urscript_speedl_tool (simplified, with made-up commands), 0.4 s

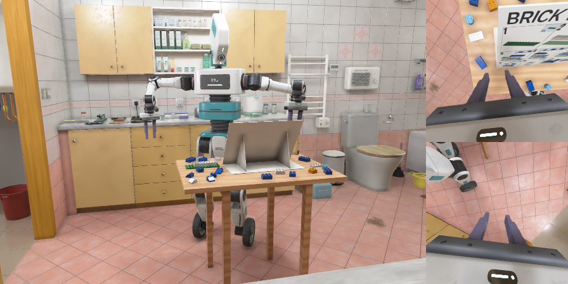R -437 370 2084, 0 100 0, -80 0 -60, 46. L 472 286 1775, -5 100 -1, -96 -5 -28, 46. Base. Camera 475, 0 19 98, 100 1 0

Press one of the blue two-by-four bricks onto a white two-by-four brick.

right: speedl(in_tool([0.000, 0.000, 0.000, 0.00, 0.00, 0.00]), a=5)
right: rq_move(163)
left: speedl(in_tool([0.007, -0.142, 0.189, -0.05, 0.04, -0.60]), a=5)
left: rq_move(163)
set_base([0.000, 0.000, 0.000])
